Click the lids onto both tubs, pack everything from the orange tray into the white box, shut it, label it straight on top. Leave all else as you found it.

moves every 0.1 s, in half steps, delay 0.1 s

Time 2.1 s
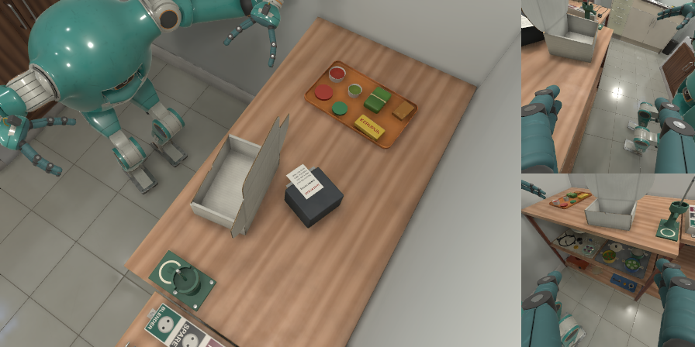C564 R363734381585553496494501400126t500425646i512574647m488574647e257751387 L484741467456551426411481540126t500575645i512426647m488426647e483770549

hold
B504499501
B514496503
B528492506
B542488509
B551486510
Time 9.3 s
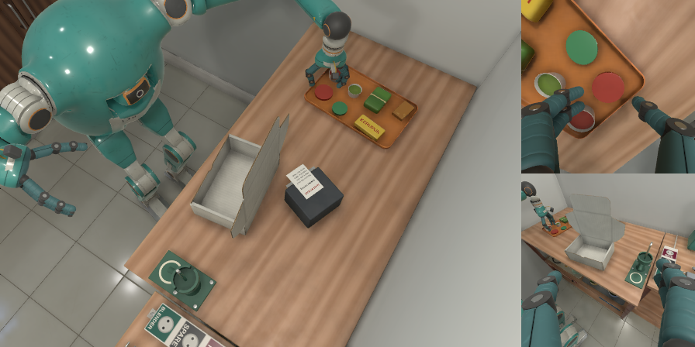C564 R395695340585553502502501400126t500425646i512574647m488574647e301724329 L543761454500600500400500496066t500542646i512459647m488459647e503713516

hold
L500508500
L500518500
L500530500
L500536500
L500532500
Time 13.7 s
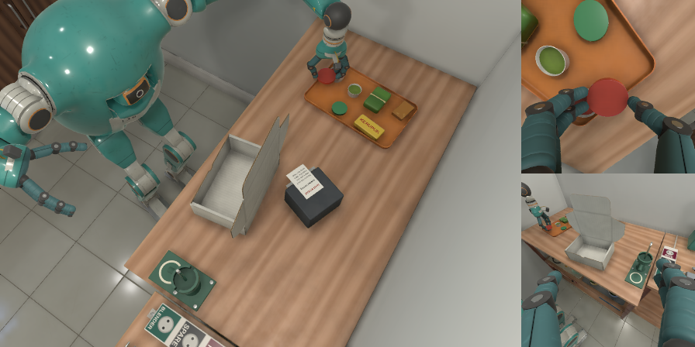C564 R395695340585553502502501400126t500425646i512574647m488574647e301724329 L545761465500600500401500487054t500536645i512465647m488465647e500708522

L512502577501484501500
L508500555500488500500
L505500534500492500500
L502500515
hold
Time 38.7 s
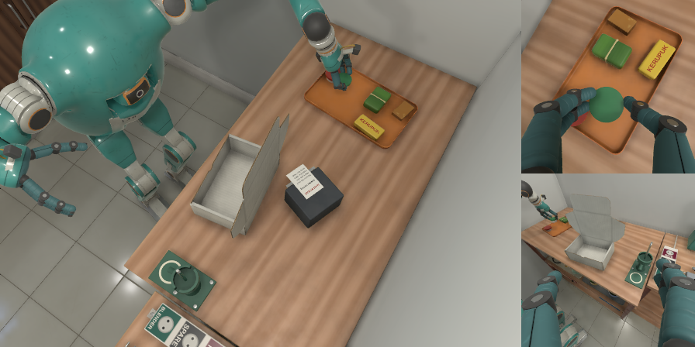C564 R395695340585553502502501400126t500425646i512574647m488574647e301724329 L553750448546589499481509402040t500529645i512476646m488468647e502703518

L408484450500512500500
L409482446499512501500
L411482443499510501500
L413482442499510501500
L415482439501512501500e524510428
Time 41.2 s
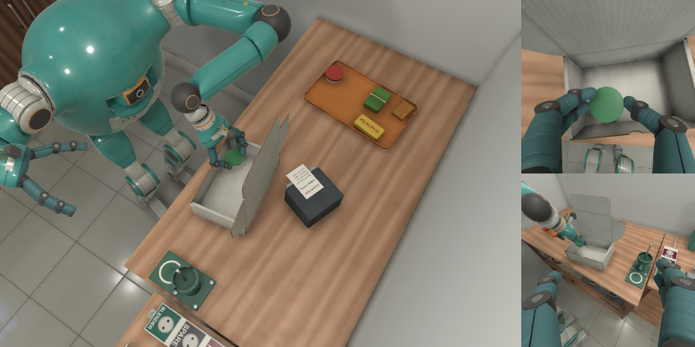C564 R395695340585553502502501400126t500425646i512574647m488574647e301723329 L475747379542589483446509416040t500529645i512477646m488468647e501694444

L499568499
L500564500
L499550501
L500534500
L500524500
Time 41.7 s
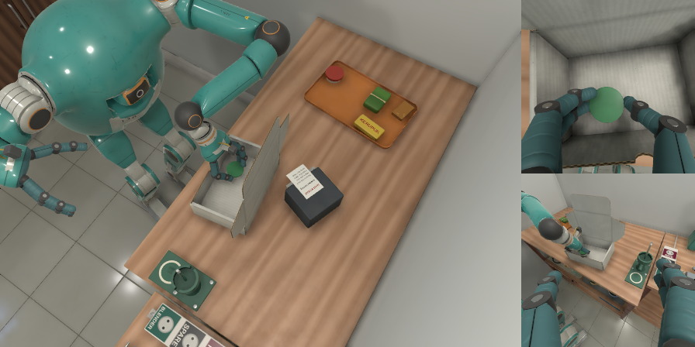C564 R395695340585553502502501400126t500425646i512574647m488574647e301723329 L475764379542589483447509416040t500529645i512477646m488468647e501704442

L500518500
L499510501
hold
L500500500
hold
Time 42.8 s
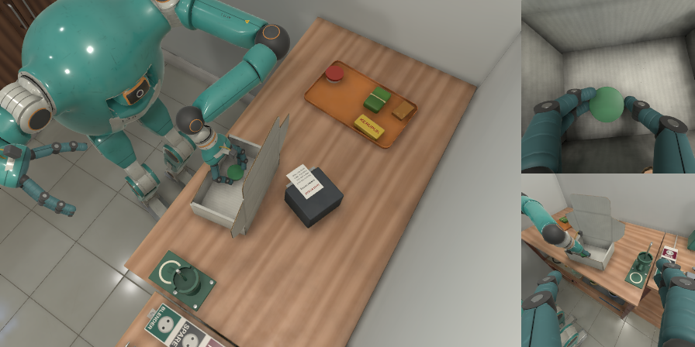C564 R395695340585553502502501400126t500425646i512574647m488574647e301723329 L475768379542589483447509416043t500531646i512475646m488466647e501706442

Lt500504500i500492501
Li500493501m500500499
Lm500501500
Li500497500
Lm500501500
hold
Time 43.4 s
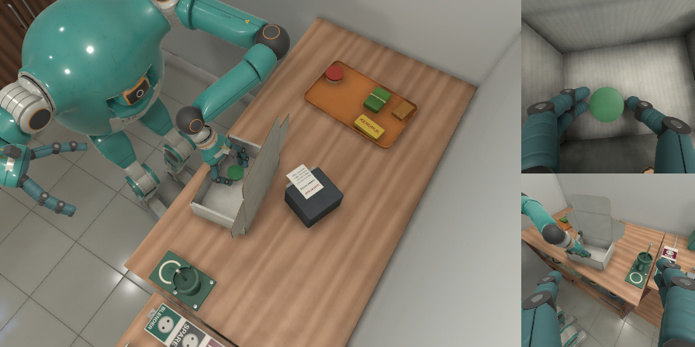C564 R395695340585553502502501400126t500425646i512574647m488574647e301723329 L475768379542589483447509416053t500535646i512466647m488465647e501706442

hold
L500480500t500507500i500493500m500493500
L500456500m500493500
L500426500m500494500e499452504
L501406501500498500500t500503500e499438510
L505398510500496500500
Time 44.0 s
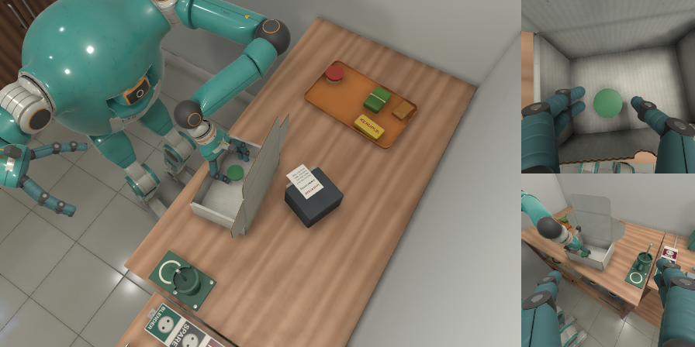C564 R395695340585553502502501400126t500425646i512574647m488574647e301724329 L474759379542589483446509416065t500541646i512460647m488459647e501701443

L511408523499494499500e502434525
L527450554500488497500e509442550
L542486580500482494500
L551508593500478494500
L557510593500476494500
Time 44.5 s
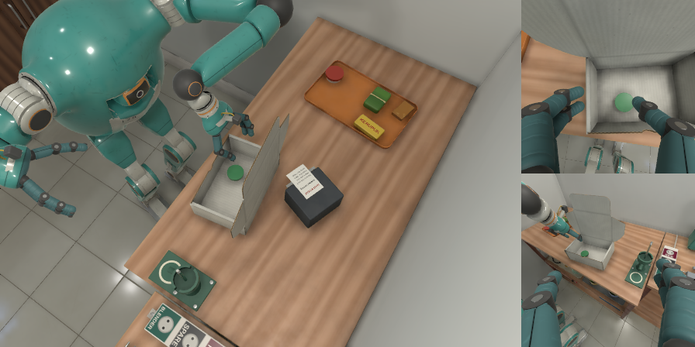C564 R395696340585553502502501400126t500425646i512574647m488574647e301724329 L480741390545588486454509411067t500542646i512459647m488459647e503686453

L559512590501474493500
L563512585501472493500e515500583
L569514579501472493500
L575516575501472493500
L581518569501472493500
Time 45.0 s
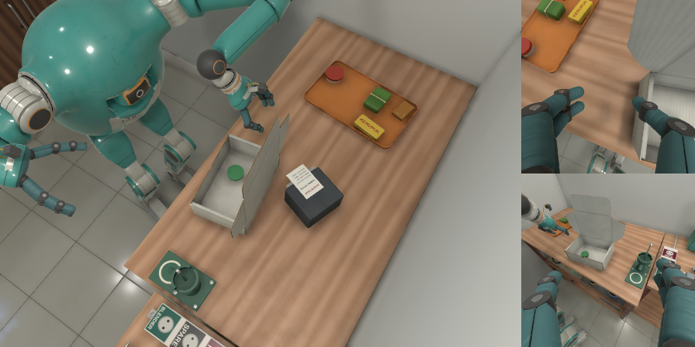C564 R395695340585553502502501400126t500425646i512574647m488574647e301723329 L497744414553585497478511403067t500542646i512459647m488459647e508687476

L586514563499470492500
L590516555499468492500
L594516548499468492500e495508541
L599516539498466490500e496504526
L601516531498466490500
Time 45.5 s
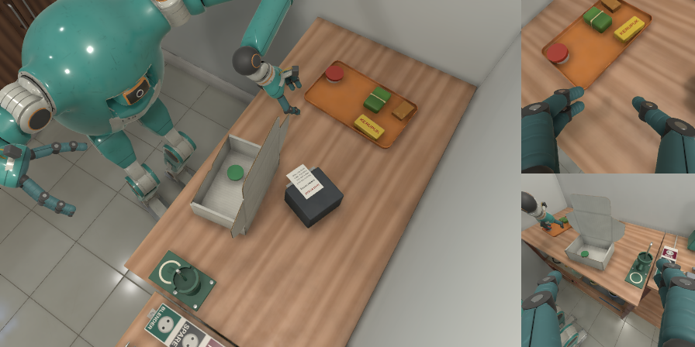C564 R395695340585553502502501400126t500425646i512574647m488574647e301724329 L521749431557581513507511401067t500542646i512459647m488459647e508691493

L605516526499464489500
L605516520499462489500
L606516513499462489500
L607516512499462489500
L608514508499460489500
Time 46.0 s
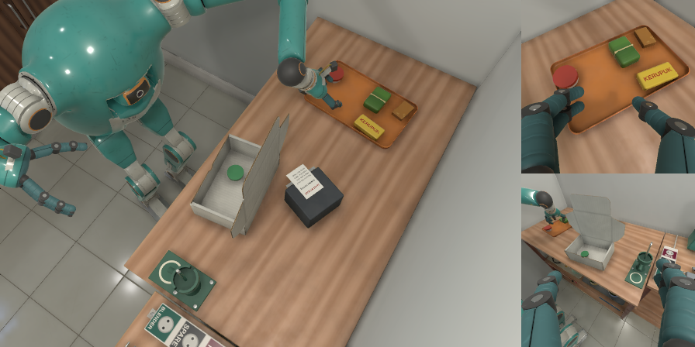C564 R395695340585553502502501400126t500425646i512574647m488574647e301724329 L549753438556576532542508409067t500542646i512459647m488459647e509695491

L605514505499460489500
L595512501498462490500
L584510499498466490500
L565506499499474492500
L544504499501482493500
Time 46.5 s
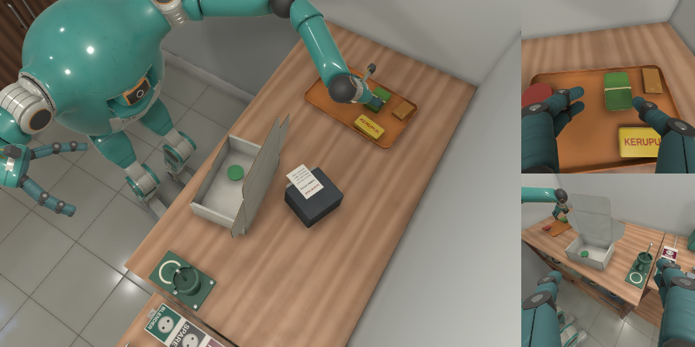C564 R395695340585553502502501400126t500425646i512574647m488574647e301723329 L576756440547572551572502431067t500542646i512459647m488459647e510702473

L524502497500490494500
hold
L500500497500500500500
hold
hold
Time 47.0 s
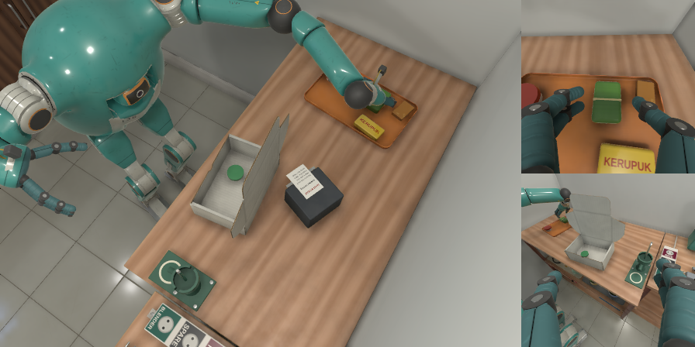C564 R395695340585553502502501400126t500425646i512574647m488574647e301724329 L582757440544570555578500438067t500542646i512459647m488459647e509705465

L500500500
hold
L503504503
L508518509
L511534515
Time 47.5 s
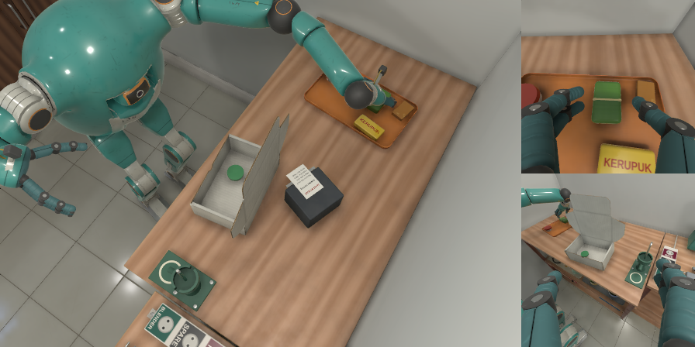C564 R395695340585553502502501400126t500425646i512574647m488574647e301724329 L582757440544571555578500437067t500542646i512459647m488459647e509705465

L511546515
L508548509
L503538503
L500524500
L500510500
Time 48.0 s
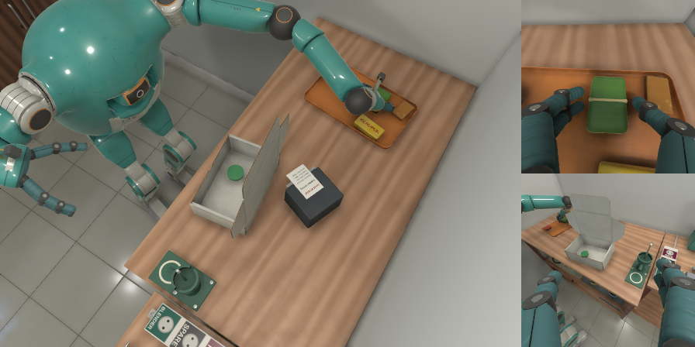C564 R395695340585553502502501400126t500425646i512574647m488574647e301724329 L584768443544570556578500437067t500542646i512459647m488459647e509711464

hold
hold
Lt500494500i500506500m500506500
Lt500495500i500503500m500503500
Li500503500m500503500
Lt500496500i500504500m500504500
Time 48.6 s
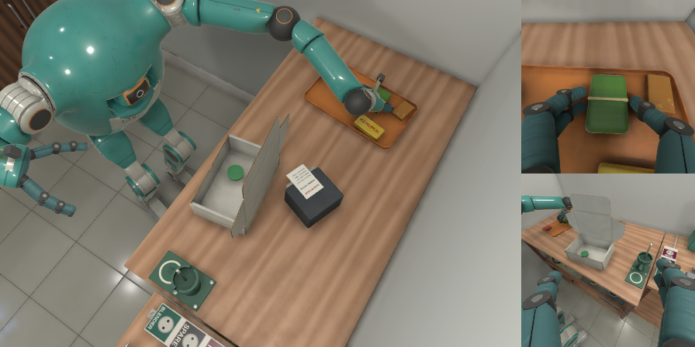C564 R395695340585553502502501400126t500425646i512574647m488574647e301724329 L584769443544570555578500437059t500538646i512462647m488462647e509712464

Lt500495500i500505500m500505500
Lt500495500i500505500m500505500
Lt500499500i500505500m500505500
Lt500498500i500501500m500502500
Lt500494499i500503499m500504499
Lt500492498i500503499m500504499
hold
Lt500492498i500504499m500506499
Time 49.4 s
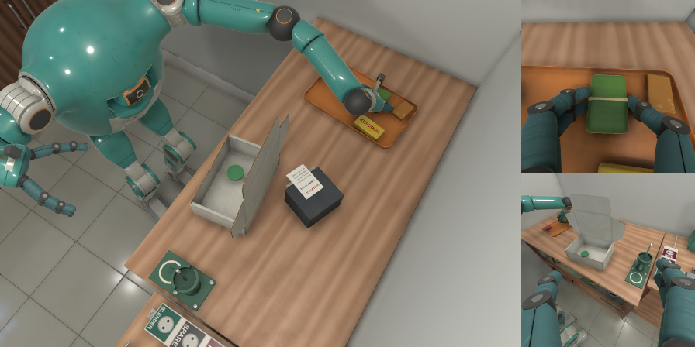C564 R395695340585553502502501400126t500425646i512574647m488574647e301724329 L584769443544570555578500437051t500534646i512468646m488466647e509712464

Lt500493499m500507499
Lt500494499i500504500
hold
L500496500
L500478500
L497454500499502501500
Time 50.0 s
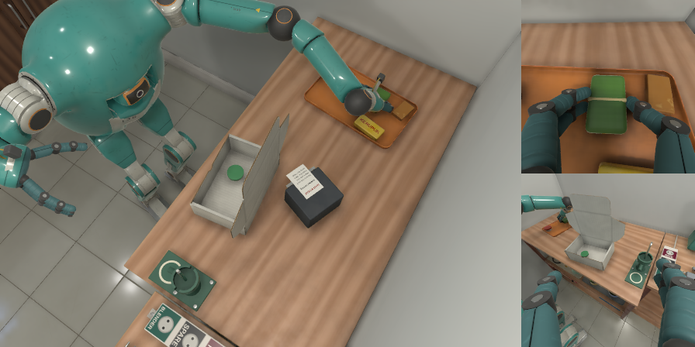C564 R395695340585553502502501400126t500425646i512574647m488574647e301724329 L584768443544570556578500437048t500533645i512470646m488466647e509711464

L483428501496508502500t500493499i500503499m500508499
L465420501495514503500
L444444503493522507500e501446586
L427476505491530510500e499456592
L414488504492536512500
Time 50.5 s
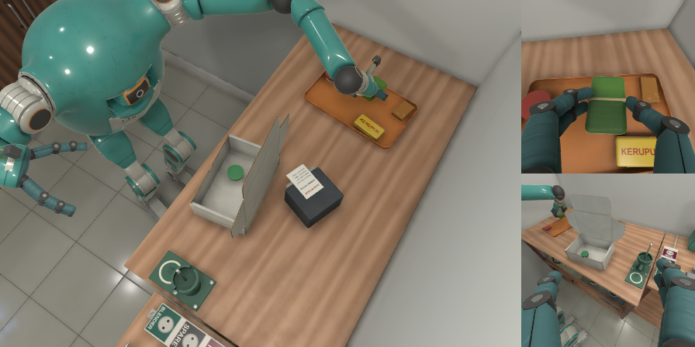C564 R395695340585553502502501400126t500425646i512574647m488574647e301724329 L575752443549574546569500427047t500532645i512471646m488466647e510700478

L405488499491540513500
L400484492491542513500
L400484489492542515500
L403484483495542514500
L405484480497544516500
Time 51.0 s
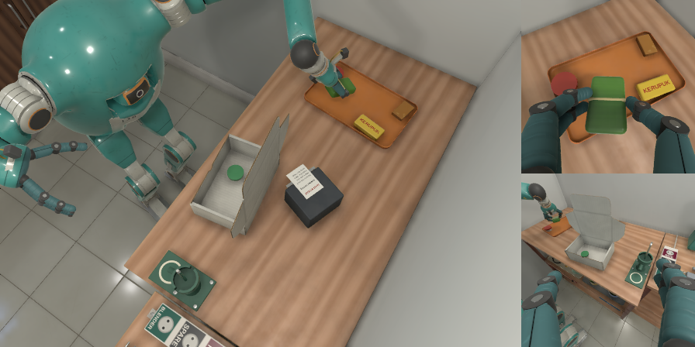C564 R395695340585553502502501400126t500425646i512574647m488574647e301724329 L549749442553583520537500407047t500532645i512471646m488466647e507692501

L405484475498544514500
L406484470498544511500
L409482465499544510500
L413482460501544508500e497484497
L413484453501544508500
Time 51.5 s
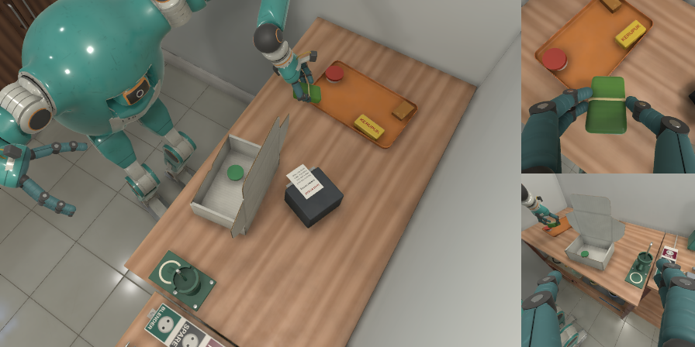C564 R395695340585553502502501400126t500425646i512574647m488574647e301724329 L524744434548588498496500400047t500532645i512471646m488466647e503689508

L415484449502544507500
L417484446502546504500
L420484440500546503500
L425486434499544501500e511490445
L429488429500544500500e510488437
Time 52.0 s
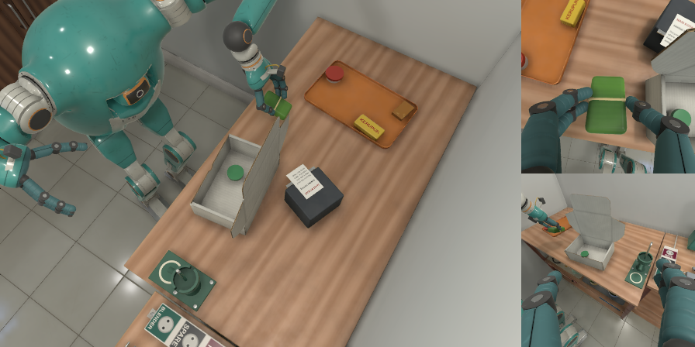C564 R395695340585553502502501400126t500425646i512574647m488574647e301723329 L501740418540590480455500411047t500532645i512471646m488466647e505686500

L433492425499546499500
L438494422496546496500
L445496417493544493500
L451498414491542492500
L456504411490544494500e500510439
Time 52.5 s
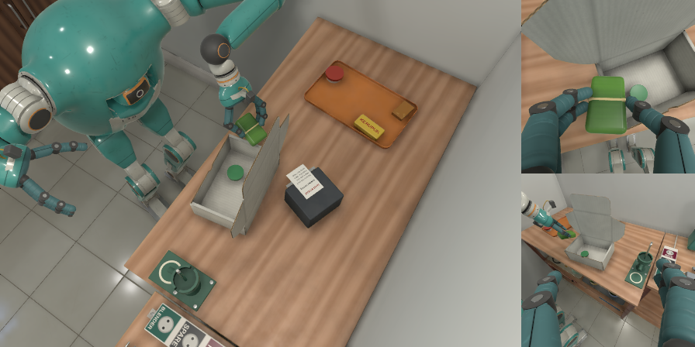C564 R395695340585553502502501400126t500425646i512574647m488574647e301723329 L484739397531587462423500437047t500532645i512471646m488466647e508686482

L462508410487542494500
L469512411483542493500
L476516412480540493500
L483518416480538493500
L488522423478534494500
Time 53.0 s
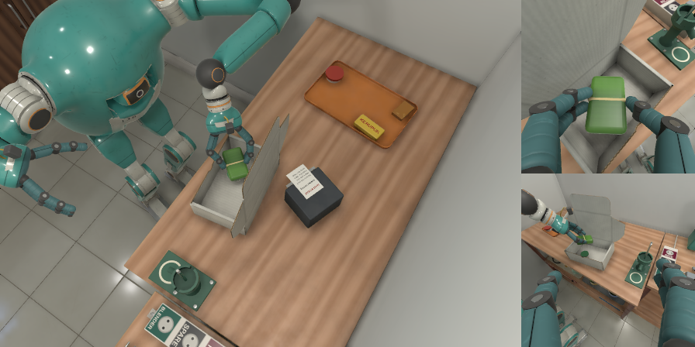C564 R395695340585553502502501400126t500425646i512574647m488574647e301723329 L475741372518579441404500471047t500532645i512471646m488466647e508692468

L495518442481526497500e501526487
L499512465487516497500e503518497
L500504482493508499500e501510499
hold
hold
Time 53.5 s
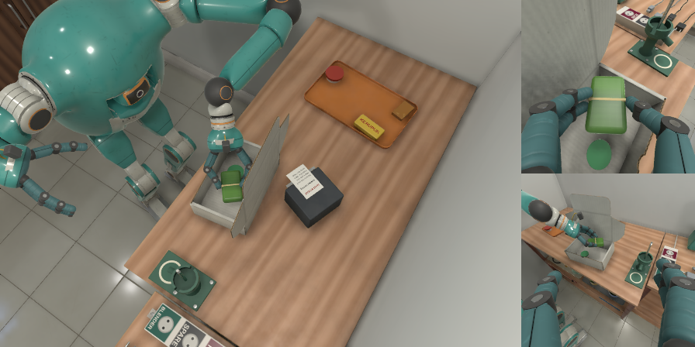C564 R395695340585553502502501400126t500425646i512574647m488574647e301724329 L474745360509571430401500488047t500532645i512471646m488466647e508698463

hold
L499518499
L497538497500502500500
L496554499
L497562500
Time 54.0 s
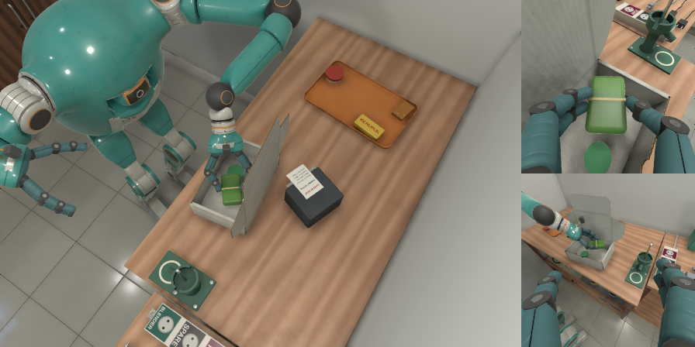C564 R395695340585553502502501400126t500425646i512574647m488574647e301724329 L474750359508571430401500488047t500532645i512471646m488466647e509701463

L497568500
L500562500e500538497
L500548500e498526496
L500534500e499520499
L500524500e499516499
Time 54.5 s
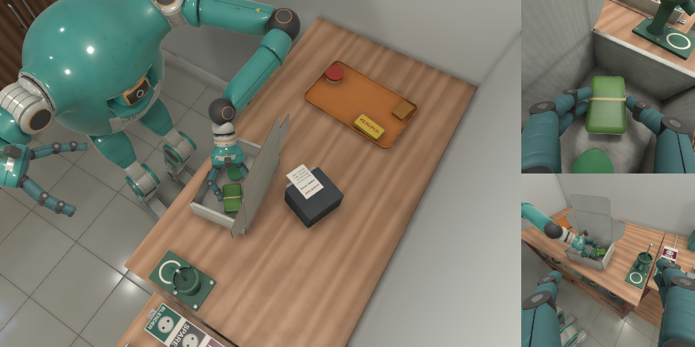C564 R395695340585553502502501400126t500425646i512574647m488574647e301723329 L473765359508571430401500488047t500532645i512471646m488466647e509711462

L500516500
L499510501
hold
hold
hold
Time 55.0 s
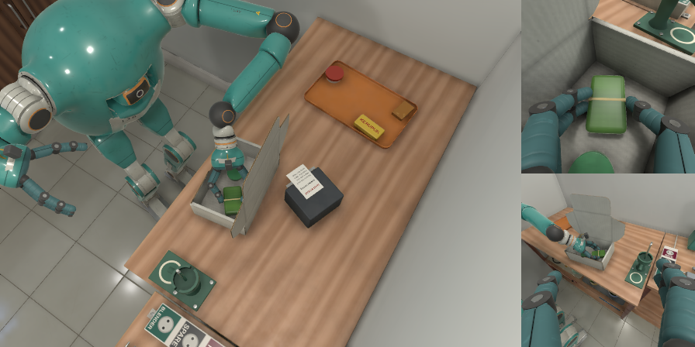C564 R395695340585553502502501400126t500425646i512574647m488574647e301724329 L473769359509571430401500488047t500532645i512471646m488466647e508714462

Lt500497500i500501500m500504500
Lt500501500i500501500m500501500
Lt500502500i500498500m500499500
Lt500503500i500497500m500497500
Lt500503500i500495500m500496500
Lt500505500i500492501m500495500
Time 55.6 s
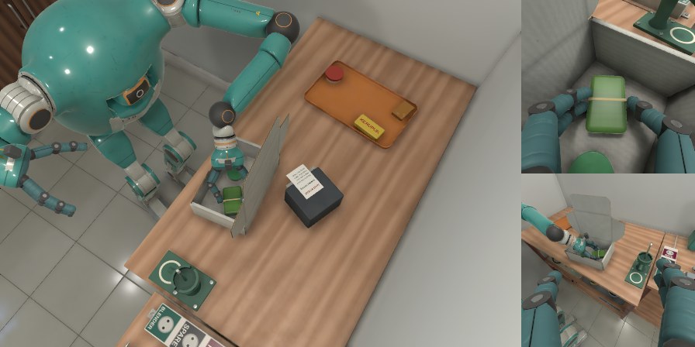C564 R395695340585553502502501400126t500425646i512574647m488574647e301724329 L473769359508571430401500488052t500535645i512469646m488464647e508714462

Lt500504500m500498500
hold
Lm500501500
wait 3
L500482500t500505500i500495500m500496500
L500460500
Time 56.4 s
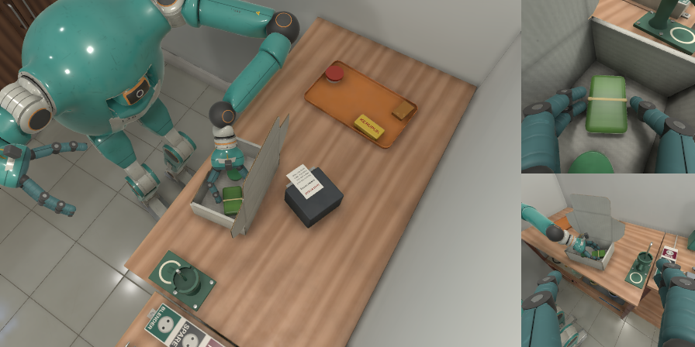C564 R395695340585553502502501400126t500425646i512574647m488574647e301724329 L473769359508571430401500488061t500539645i512462647m488461647e508714462

L501432499i500495500
L501410499
L500398506501498499500e498430506
L500404516504494501500e495426509
L510436546513482503500
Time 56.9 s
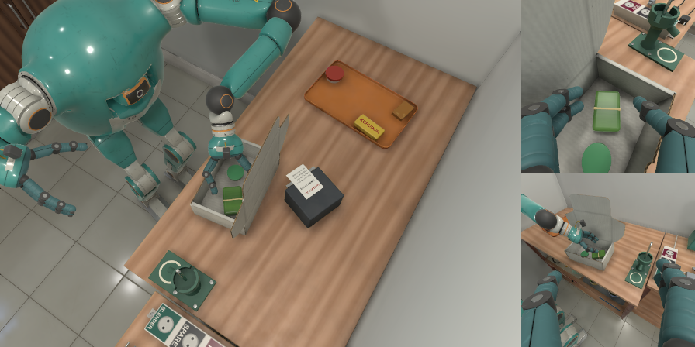C564 R395695340585553502502501400126t500425646i512574647m488574647e301723329 L473749360509571430401501488070t500544645i512457647m488458647e508702463

L520470577520470504500
L528490592522466506500
L534500594523466507500
L540504594520466507500
L544506592517466507500e498482562
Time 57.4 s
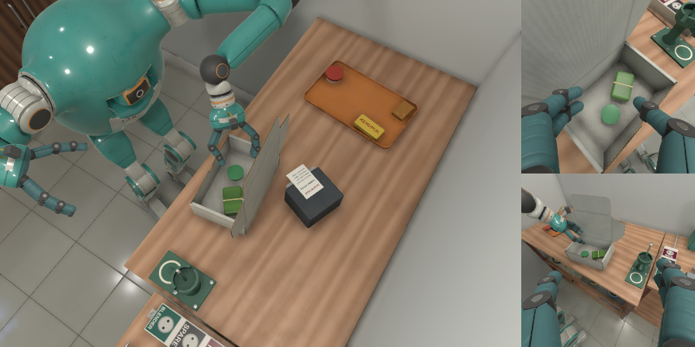C564 R395695340585553502502501400126t500425646i512574647m488574647e301724329 L479741380521582446407500464070t500544645i512457647m488457647e508690473

L548508591515468508500e494484567
L549508589515468508500
L554510587513470506500
L558512586509470505500
L560512583507472504500
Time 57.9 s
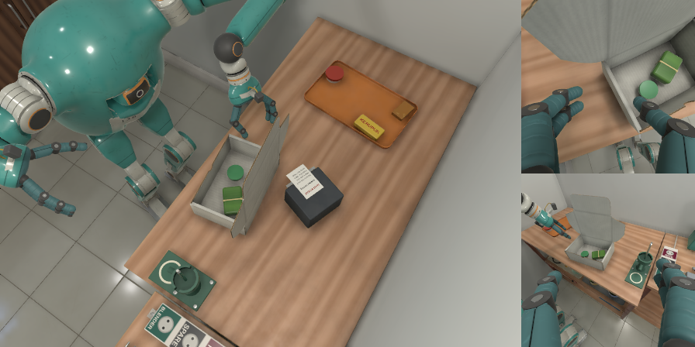C564 R395695340585553502502501400126t500425646i512574647m488574647e301724329 L492743405528589465422501438070t500544645i512457647m488457647e507688492

L563514580506472502500
L563514577504474501500
L566516577503474500500
L568516577501474499500
L568516577501476496500
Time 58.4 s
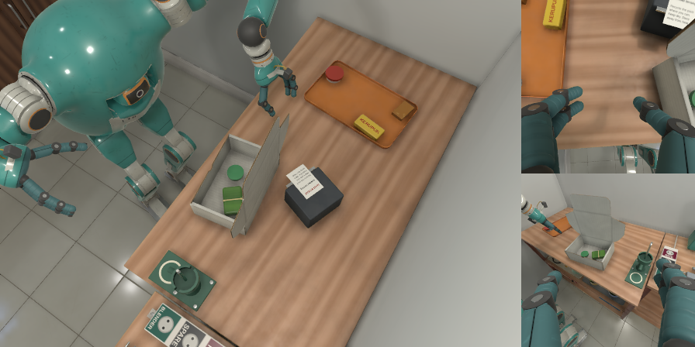C564 R395695340585553502502501400126t500425646i512574647m488574647e301724329 L509747427534591477440502420070t500544645i512457647m488457647e501688514

L568516574501476493500
L568518574499476492500
L571518574499478492500
L570516572499480489500
L570516572499480486500
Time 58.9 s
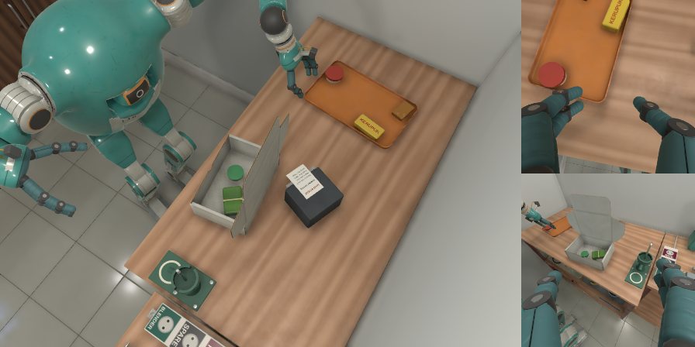C564 R395695340585553502502501400126t500425646i512574647m488574647e301724329 L528751447543589485460504409070t500544645i512457647m488457647e492687528

L568516571499480486500
L565514568502480486500e481500521
L555512562502484486500e485502516
L539508543501490487500e488502513
L523504528501494493500
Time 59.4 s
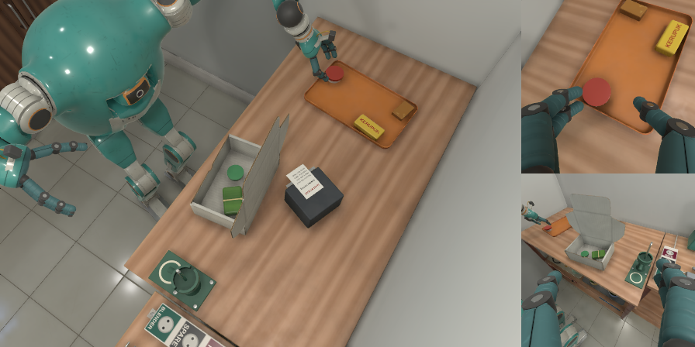C564 R395695340585553502502501400126t500425646i512574647m488574647e301724329 L546755466556583494477508403070t500544645i512457647m488457647e486686535

L509502511500496497500
L503500503
hold
hold
L508514499
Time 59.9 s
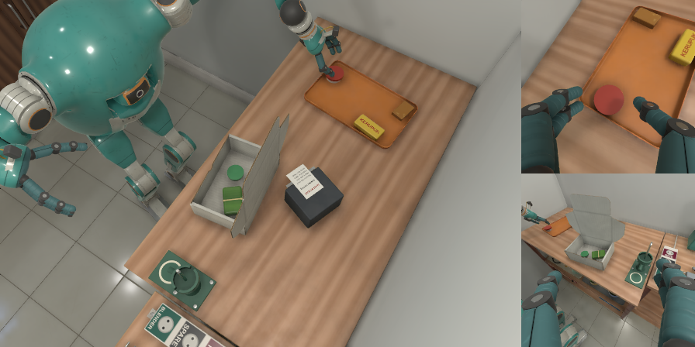C564 R395695340585553502502501400126t500425646i512574647m488574647e301724329 L549756470559581496481509402070t500544645i512457647m488457647e485686536

L517532499
L517544499
L511548499
L506538500
L503526500
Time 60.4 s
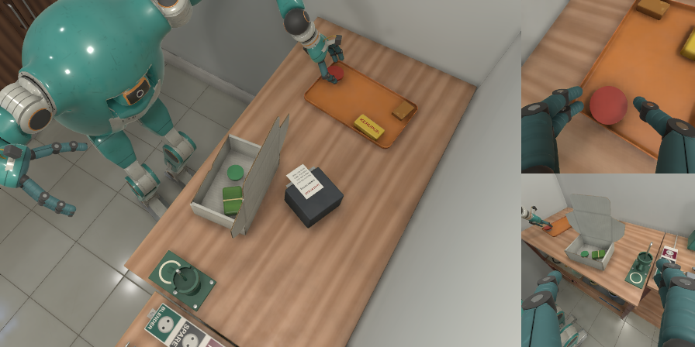C564 R395695340585553502502501400126t500425646i512574647m488574647e301724329 L553765470559581496481509402070t500544645i512457647m488457647e488688533

L500514500
hold
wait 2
Lt500491500i500508500m500508500
Lt500498500i500501500m500501500
Lt500495500i500504500m500504500
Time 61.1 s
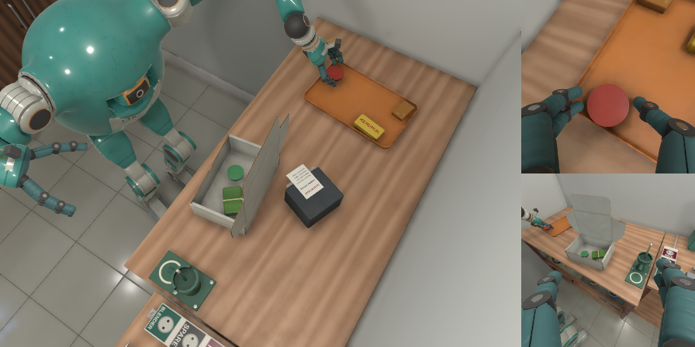C564 R395695340585553502502501400126t500425646i512574647m488574647e301724329 L553768470559581496481509402068t500543645i512458647m488458647e489688532

Lt500495500i500505500m500505500
Lt500495500i500505500
Lt500495500i500505500m500505500
Lt500501500i500505500m500500499
Lt500497499i500502499m500503499
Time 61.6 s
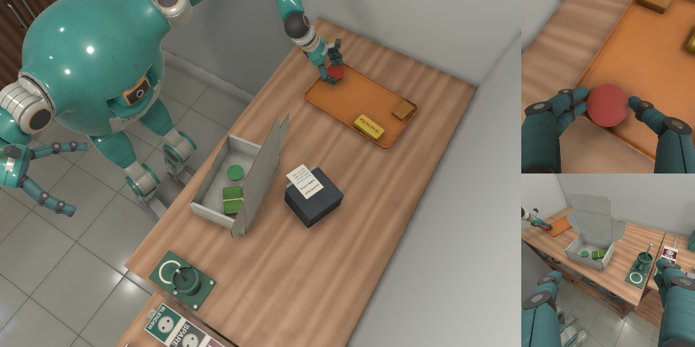C564 R395695340585553502502501400126t500425646i512574647m488574647e301724329 L553767470559581496481509402055t500537646i512465647m488463647e489688532

Lt500493499i500503499m500506499
Li500503499
Lt500493499m500507499
Li500503500m500508499
Lt500493499m500509499
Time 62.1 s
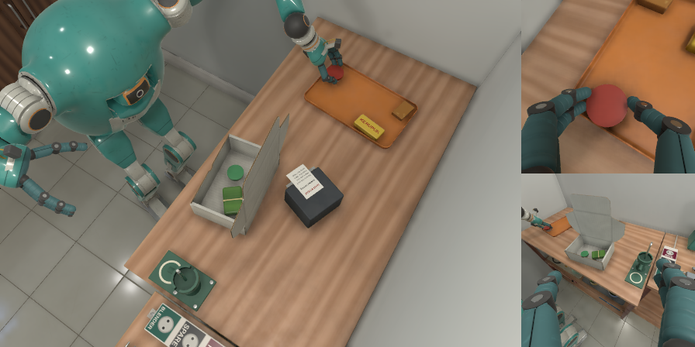C564 R395695340585553502502501400126t500425646i512574647m488574647e301724329 L553768470559581496481509402051t500534645i512470646m488463647e489688532

hold
Lt500494499
L500490500
L500472500
L497446495
L488422487
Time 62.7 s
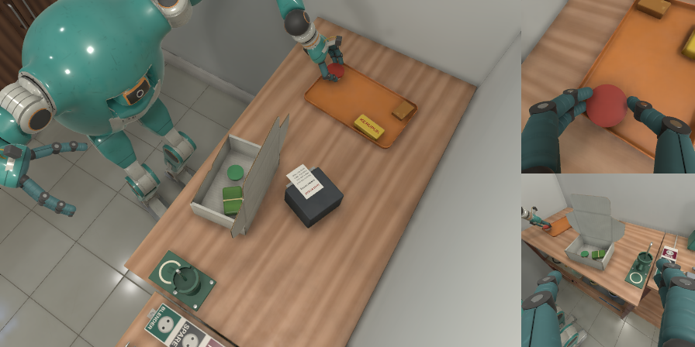C564 R395695340585553502502501400126t500425646i512574647m488574647e301724329 L553763470559581496481509402050t500534645i512471646m488463647e488688533

L471426469500500503500
L448454444502502504500
L433478425502502504500
L429484421500502506500
L427484422500502506500
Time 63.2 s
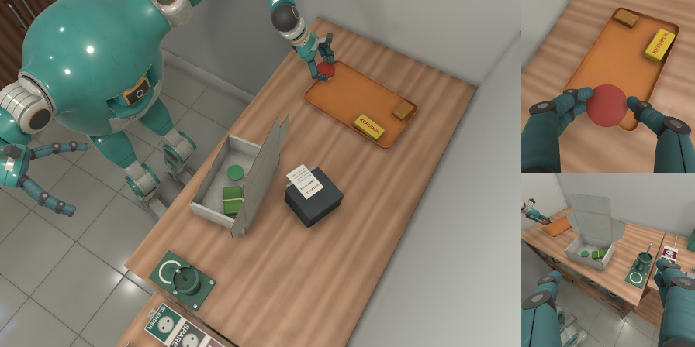C564 R395695340585553502502501400126t500425646i512574647m488574647e301724329 L540750456556582496479509403050t500534645i512471646m488463647e490687531

L425484425
L425484425500502503500e542504431
L427482425499502504500e539498425
L427482425e539498414
L426484424499502501500e535500403
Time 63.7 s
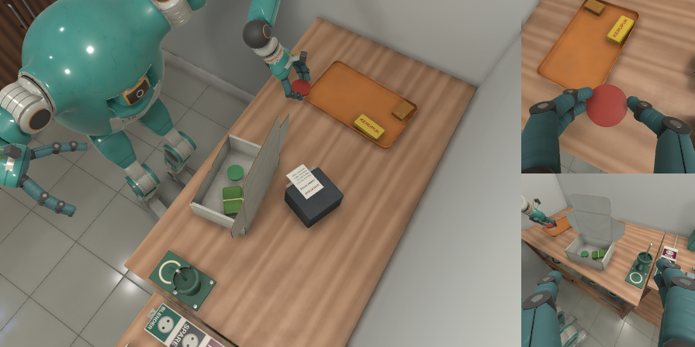C564 R395695340585553502502501400126t500425646i512574647m488574647e301723329 L520745436553584495477509403050t500534645i512471646m488463647e501688514

L429484421e530500393
L430486419500502500500e524498388
L433488419500502500500e512496380
L435490416500502500500e504494381
L438496413500502500500e491486380
